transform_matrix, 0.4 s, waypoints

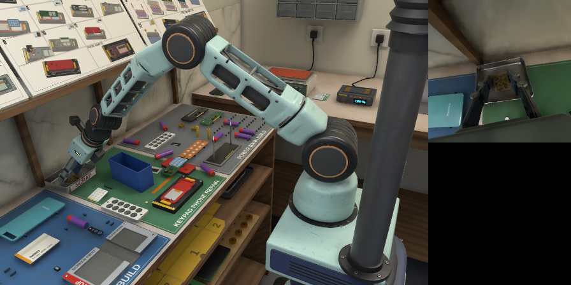R 778 85 28, 64 8 -76, 13 -99 0, 47. Base. Camera -89 671 623, 45 -76 -47, -87 -49 -4
matrix: 0.757 0.127 0.641 0.778 0.094 -0.992 0.085 0.085 0.646 -0.004 -0.763 0.028; gripper: 0.047
base: 0.000 0.000 0.000

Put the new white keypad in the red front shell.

matrix: 0.756 0.140 0.640 0.778 0.102 -0.990 0.097 0.085 0.647 -0.008 -0.763 0.039
